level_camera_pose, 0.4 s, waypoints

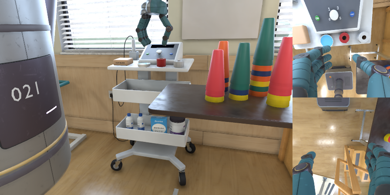R 374 -5 310, 0 100 0, 30 0 95, 202, tips 0 -119 232, 37 116 235, 0 116 235, -37 116 235. L 49 81 1275, 1 100 10, 92 3 -39, 83, tips 0 60 232, 37 -52 235, 0 -52 235, -37 -52 235. Camera 1102, -1 33 95, 100 3 0
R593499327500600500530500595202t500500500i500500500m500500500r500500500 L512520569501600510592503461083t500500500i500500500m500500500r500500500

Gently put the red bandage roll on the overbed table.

L525527581499599514600501504079t500496500i500499500m500499500r500499500
